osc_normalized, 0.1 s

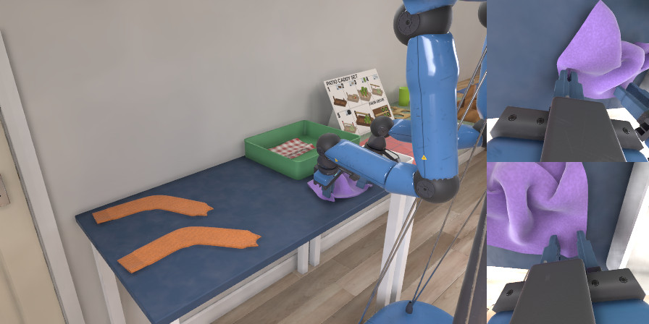R 338 -29 837, 20 5 -98, 26 -96 0, 30. L 358 140 852, 22 -32 -92, 5 -94 34, 4. Base. Camera -346 1041 1477, 72 -56 -41, -63 -78 -4

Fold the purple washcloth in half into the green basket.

[-0.001, 0.007, -0.001, 0.000, 0.000, 0.000, 0.58, 0.000, 0.000, 0.000, 0.000, 0.000, 0.000, 1.00, 0.000, 0.000, 0.000]
